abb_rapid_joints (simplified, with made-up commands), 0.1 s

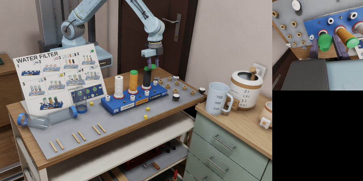R joints -27 38 -6 91 -14 47 11, 611 215 1013, 20 0 -98, 0 -100 0, 36. Torso joints 567. Base. Camera 1547 -616 1584, -69 52 -51, 58 81 5
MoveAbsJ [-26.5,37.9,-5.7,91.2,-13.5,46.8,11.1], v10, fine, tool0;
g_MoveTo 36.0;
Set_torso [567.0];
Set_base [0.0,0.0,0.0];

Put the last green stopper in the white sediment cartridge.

MoveAbsJ [-23.0,33.2,-7.0,96.1,-13.0,46.9,10.2], v400, fine, tool0;
g_MoveTo 26.4;
